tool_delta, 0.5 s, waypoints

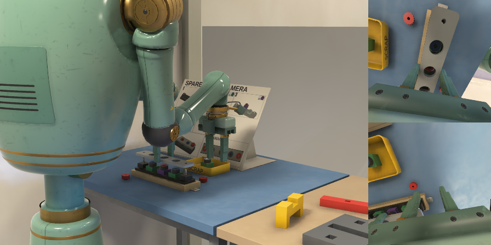R 95 401 1590, 0 100 -1, 67 -1 -74, 46. L -66 419 1651, -1 100 -1, -72 -1 -69, 45. Base. Camera 496, 0 18 98, 100 1 0

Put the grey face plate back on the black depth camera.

R500500499500500499500 L499500511500500500490 B500500500
